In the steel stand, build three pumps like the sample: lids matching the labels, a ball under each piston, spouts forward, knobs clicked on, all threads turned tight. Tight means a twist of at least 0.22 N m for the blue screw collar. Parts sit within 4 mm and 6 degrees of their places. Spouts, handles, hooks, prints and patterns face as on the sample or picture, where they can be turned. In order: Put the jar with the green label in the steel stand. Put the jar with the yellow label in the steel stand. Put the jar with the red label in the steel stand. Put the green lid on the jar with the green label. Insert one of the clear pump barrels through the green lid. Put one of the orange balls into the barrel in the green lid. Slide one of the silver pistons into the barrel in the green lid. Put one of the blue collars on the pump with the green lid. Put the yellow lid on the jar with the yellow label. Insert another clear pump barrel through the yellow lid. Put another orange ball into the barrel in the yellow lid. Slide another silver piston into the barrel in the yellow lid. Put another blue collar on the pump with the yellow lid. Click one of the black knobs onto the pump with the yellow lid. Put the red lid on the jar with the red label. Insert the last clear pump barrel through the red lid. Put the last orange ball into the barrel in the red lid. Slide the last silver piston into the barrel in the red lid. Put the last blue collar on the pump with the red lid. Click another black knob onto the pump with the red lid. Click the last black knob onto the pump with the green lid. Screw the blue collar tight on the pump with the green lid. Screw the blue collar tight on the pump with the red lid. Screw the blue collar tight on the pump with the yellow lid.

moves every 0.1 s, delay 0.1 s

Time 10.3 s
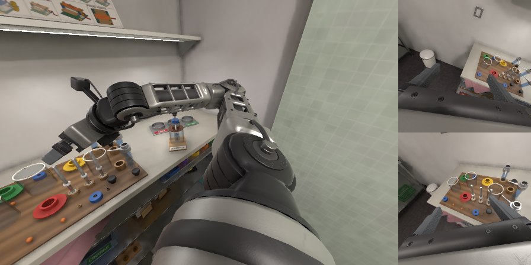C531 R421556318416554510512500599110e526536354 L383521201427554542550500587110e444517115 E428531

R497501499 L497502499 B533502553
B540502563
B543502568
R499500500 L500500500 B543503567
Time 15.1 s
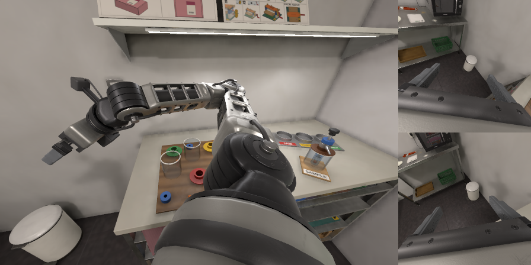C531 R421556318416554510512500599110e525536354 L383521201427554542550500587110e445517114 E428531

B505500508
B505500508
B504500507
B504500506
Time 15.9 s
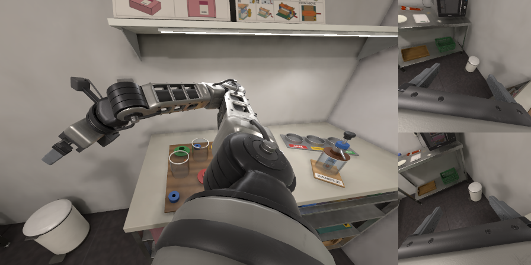C531 R421556318416554510512500599110e525536354 L383521201427554542550500587110e445517114 E428531

B498500503
B490500512
B477500525
L502499498 B464499538
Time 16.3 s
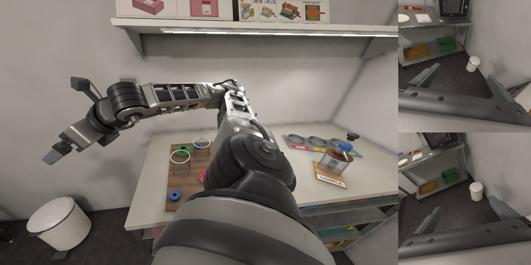C531 R421556317417554510512500599110e526536354 L383521202427555542550500587110e443517115 E428531

R502498498 B454498549
L502499498 B446497558
B440497564
R501499499 B437496568
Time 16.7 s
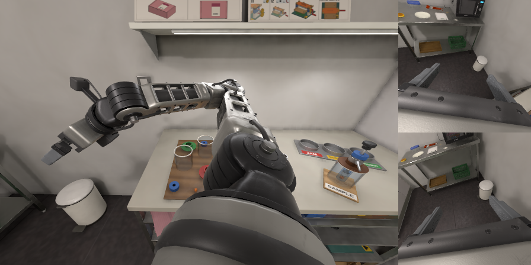C531 R421556317417554510512500599110e525536355 L382521201427554542550500587110e439517117 E428531

R501499499 B437496569
B439496566
B444497560
B452497553
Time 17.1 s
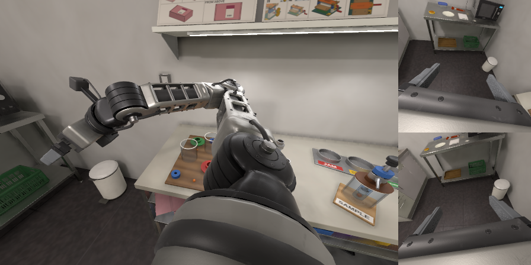C531 R421556317416554510512500599110e524536355 L383521201427554542550500587110e439517117 E428531

B461498543
B472499530
R499501502 L499501502 B485500516
R500501502 L498501503 B494500502
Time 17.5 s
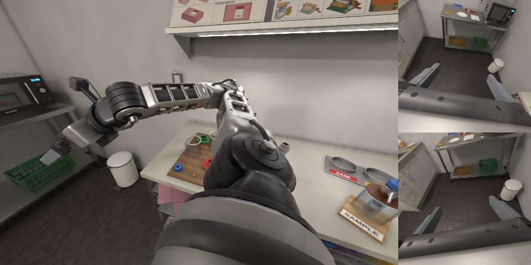C531 R421556317416554510512500599110e524536355 L383521201427554542550500587110e443517115 E428531

B492500486
B482500470
R503499500 B470501455
L504498500 B461502444
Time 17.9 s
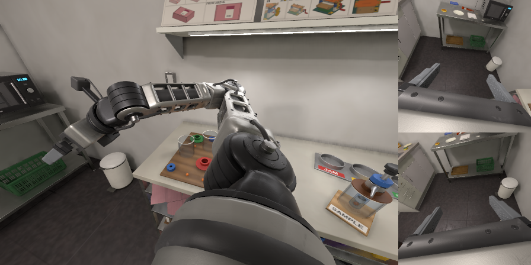C531 R421556318417554510512500599110e522536355 L382521202427555542550500587110e445517114 E428531

R502499500 B456503436
R501500500 B454503432
L500500500 B455503432
B458502437
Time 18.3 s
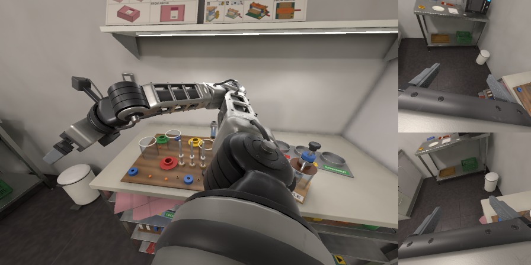C531 R421556318416554510512500599110e520536355 L382521202427554542550500587110e445517114 E428531

B464502446
B473501458
B483501473
R497501500 L498501499 B494500488
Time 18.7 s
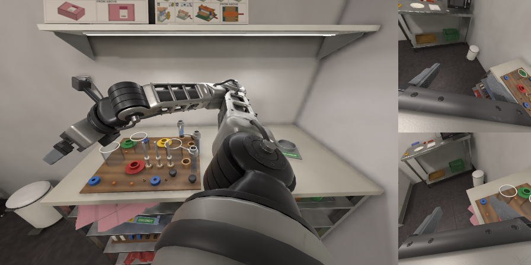C531 R421556318416554510512500599110e523536354 L382521202427554542550500587110e444517114 E428531

R497501499 L498501498 B503500489
B510500476
R499500501 L499500502 B516500458
R500500502 B521499445
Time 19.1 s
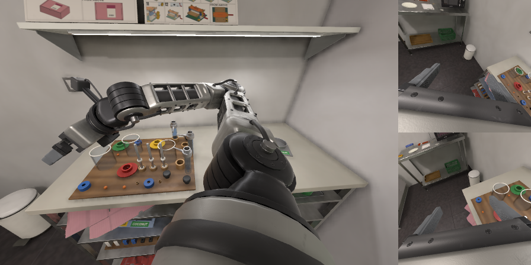C531 R421556318416554510512500599110e524536354 L382521201427554542550500587110e447517113 E428531

R500501502 B523498437
R500501501 L499501501 B523498434
B522499438
B519499448
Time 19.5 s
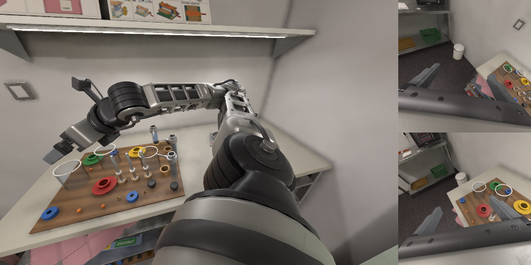C531 R421556318416554510512500599110e524536354 L382521202427554542550500587110e448517113 E428531

B514499462
B507500479
R501499499 L502499498
R500499498 B500500499
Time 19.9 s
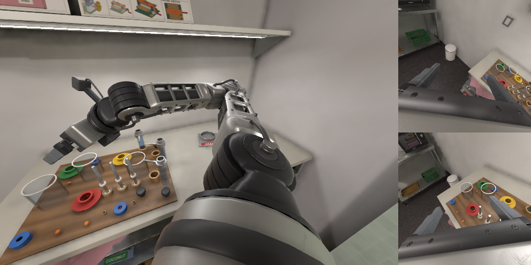C531 R421556318416554510512500599110e526536354 L382521202427554542550500587110e445517114 E428531

B501500498
B502500495
B502500493
B503500492
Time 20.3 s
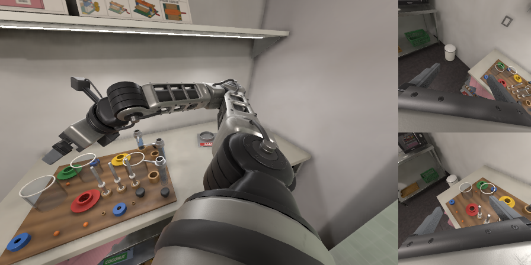C531 R421556318416554510512500599110e525536354 L383521202427554542550500587110e445517114 E428531

B504500491
B505500489
B505500487
B505500486
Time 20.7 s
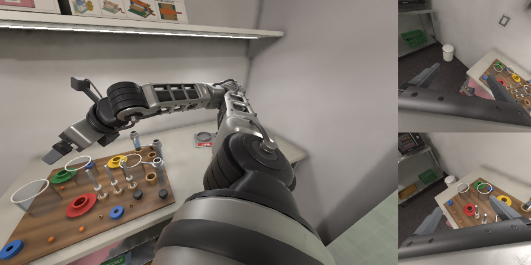C531 R421556318416554510512500599110e525536354 L383521202427554542550500587110e445517114 E428531

B505500486
B505500485
B506500484
B506499483
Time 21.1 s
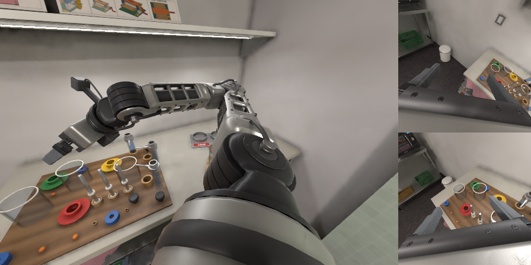C531 R421556318416554510512500599110e525536354 L383521202427554542550500587110e446517114 E428531

B506499483
R500500500 B506500482
B507500482
B507500483
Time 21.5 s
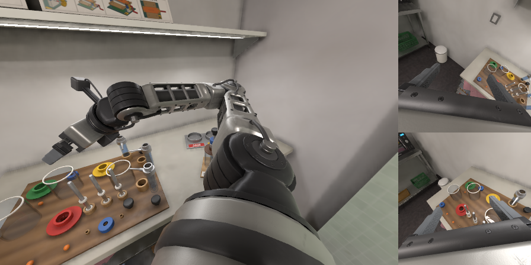C531 R421556318416554510512500599110e524536354 L383521202427554542550500587110e446517114 E428531

B506500483
B506500483
B506500484
B506500485
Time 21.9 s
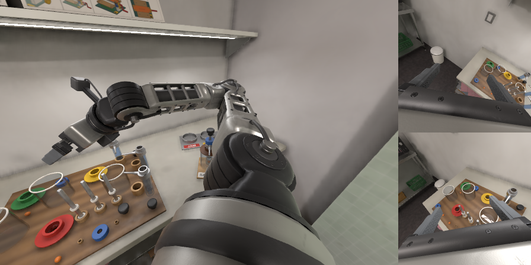C531 R421556318416554510512500599110e524536354 L383521202427554542550500587110e445517114 E428531

B505500485
B505500486
B504500488
B504500489
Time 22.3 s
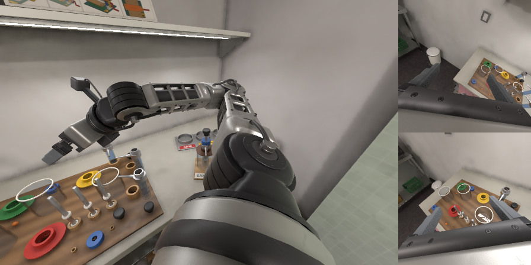C531 R421556318416554510512500599110e525536354 L383521202427554542550500587110e444517114 E428531

B504500490
B503500492
B502500494
B502500495
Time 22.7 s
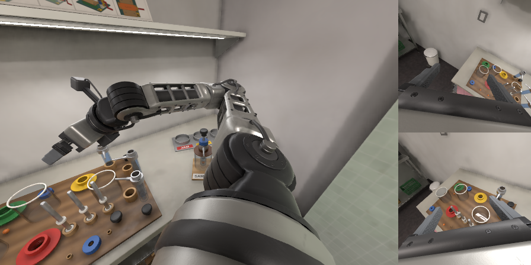C531 R421556318416554510512500599110e525536354 L383521202427554542550500587110e445517114 E428531

hold
B501500499
hold
B500500499
B500500498
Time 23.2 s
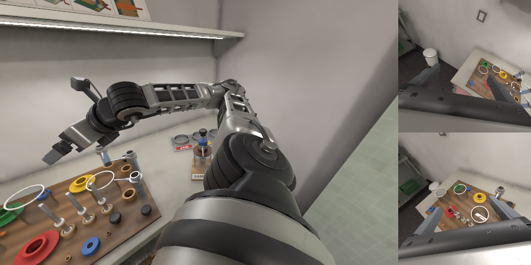C531 R421556318416554510512500599110e525536354 L383521202427554542550500587110e444517114 E428531

hold
B501500498
B501500497
B502500496
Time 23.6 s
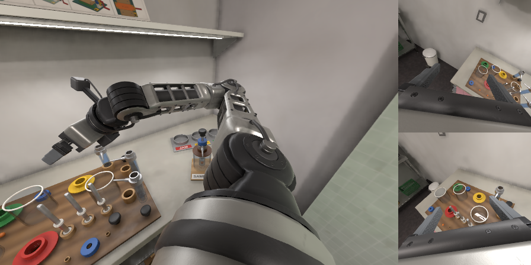C531 R421556318416554510512500599110e525536354 L383521202427554542550500587110e444517115 E428531

B502500495
B502500495
B502500495
B502500495
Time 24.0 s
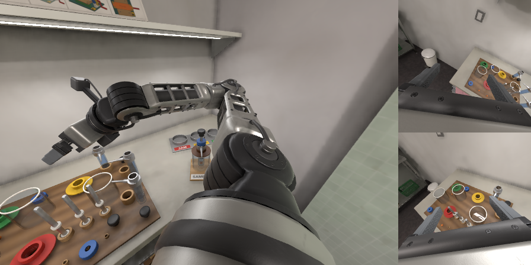C531 R421556318416554510512500599110e525536354 L383521202427554542550500587110e445517114 E428531

B502500494
B502500493
B502500493
B503500493
